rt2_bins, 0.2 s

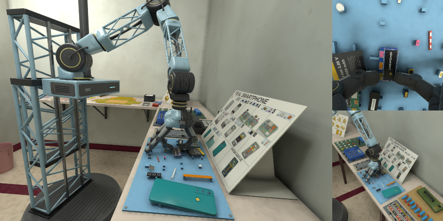R 639 -92 13, 0 0 -100, -96 -28 0, 24, tips 0 -26 157, 30 117 164, 0 22 160, -30 114 166. Camera 740 -684 314, -25 94 -22, 96 27 6

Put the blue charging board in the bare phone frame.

0 124 134 136 128 128 128 220 128 128 128 128 128 128 128 127 127 128 128 128
